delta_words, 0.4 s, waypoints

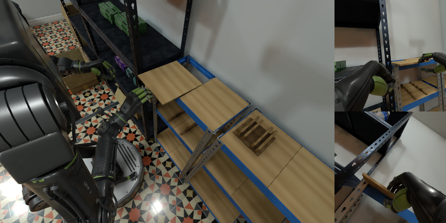R -71 528 446, 64 34 68, 23 -94 26, 27, tips 15 26 124, 21 68 125, 4 67 125, -12 68 122, -28 70 109. L -248 541 569, 76 59 -27, -64 61 -47, 0, tips 15 -42 123, 22 -51 125, 4 -49 125, -12 -51 122, -28 -53 110. Base. Camera 828, 4 83 56, 100 -5 0

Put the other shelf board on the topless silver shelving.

R right 6 down 1 away 5 tipaway 0t500499500m500500500r500499499l500499500 L right 0 tipaway 0t501498499i499503499m500501500r500499500 B500500500
